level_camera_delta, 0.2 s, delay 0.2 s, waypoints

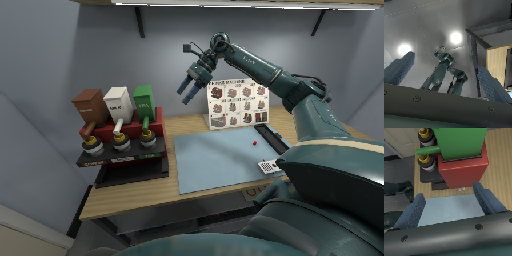R -36 210 471, -63 75 -20, -29 1 96, 83. L -505 179 -53, 1 100 1, 27 -1 96, 110. Base. Head -34 38. Camera 529, 0 62 79, 100 0 0

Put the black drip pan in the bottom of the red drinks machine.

R580550550495493515470 L500501500500501500500 B500499500 E501500
